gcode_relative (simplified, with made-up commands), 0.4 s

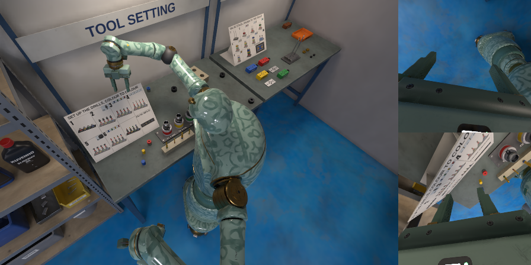R 476 -367 330, 2 23 -97, -99 13 1, 50. L 353 353 242, 0 0 -100, -42 -91 0, 110. Base. Camera 265 421 1069, -15 -54 -83, -98 17 7

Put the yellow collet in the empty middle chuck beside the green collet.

T1 G91 G1 X40.6 Y-98.0 Z-35.8 A4.6 B-0.6 C-22.6 S50.1
